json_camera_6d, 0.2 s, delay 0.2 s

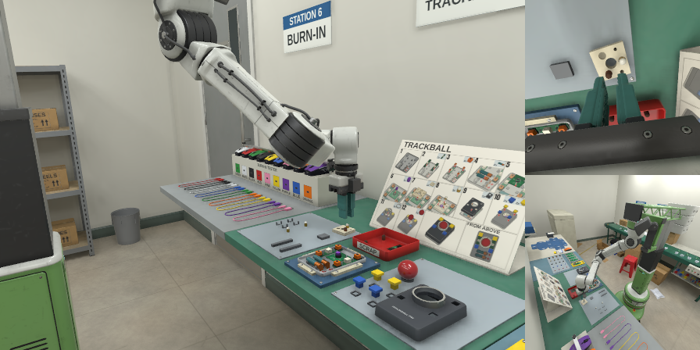R 254 116 1148, 5 97 22, 87 -15 48, 16. Base. Camera 440, -5 -97 -22
{"arm": {"position": [0.254, 0.116, 1.148], "rotation": [-0.497, -0.163, 0.852, 0.866, -0.154, 0.476], "gripper": 0.016}, "base": [0.000, 0.000, 0.000]}

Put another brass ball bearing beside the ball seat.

{"arm": {"position": [0.179, 0.118, 1.202], "rotation": [-0.498, -0.164, 0.852, 0.866, -0.153, 0.477], "gripper": 0.016}, "base": [0.000, 0.000, 0.000]}
